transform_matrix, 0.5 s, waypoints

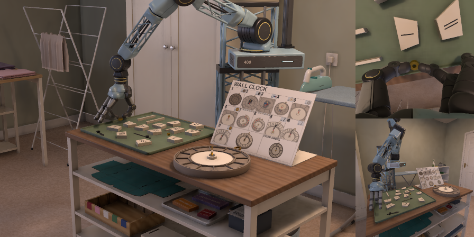R 195 -694 35, 1 -4 -100, 43 -90 4, 16, tips 0 -22 158, 30 115 164, 0 18 161, -30 114 166. Base. Camera 2711 -592 708, -96 7 -26, 7 100 0
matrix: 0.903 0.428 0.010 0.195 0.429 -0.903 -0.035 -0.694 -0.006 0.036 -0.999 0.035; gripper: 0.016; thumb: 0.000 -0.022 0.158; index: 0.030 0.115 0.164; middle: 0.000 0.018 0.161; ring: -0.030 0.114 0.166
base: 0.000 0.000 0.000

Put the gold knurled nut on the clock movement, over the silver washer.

matrix: 0.621 0.783 0.021 0.294 0.784 -0.621 -0.022 -0.632 -0.004 0.030 -1.000 0.063; gripper: 0.001; thumb: 0.000 -0.019 0.157; index: 0.030 0.111 0.168; middle: 0.000 0.015 0.159; ring: -0.030 0.117 0.163
